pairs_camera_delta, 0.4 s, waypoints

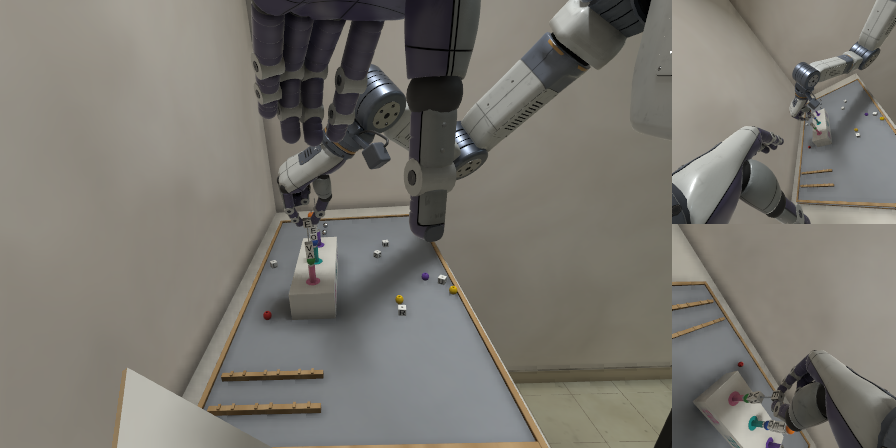R -51 -9 577, -1 73 69, -99 11 -13, 3, tips 16 33 124, 16 58 126, 7 45 66, -10 41 59, -22 40 53. L 18 -37 199, -4 80 60, 41 56 -72, 96, tips 15 12 123, 21 -106 124, 4 -106 125, -13 -107 122, -28 -104 102. Base. Camera 408, -7 -92 -39

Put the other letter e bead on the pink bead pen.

R: position x=+0 y=+3 z=+1 rotation rx=-0.1 ry=+0.2 rz=+0.2 grip=-3 thumb thumb_x=+1 thumb_y=+6 thumb_z=-2 index index_x=+1 index_y=-7 index_z=-2 middle middle_x=+0 middle_y=+0 middle_z=+0 ring ring_x=+0 ring_y=+0 ring_z=+0 little little_x=+1 little_y=+0 little_z=+0 | L: position x=+0 y=+0 z=+0 | base forward=+0 left=+0 turn_left=+0.0
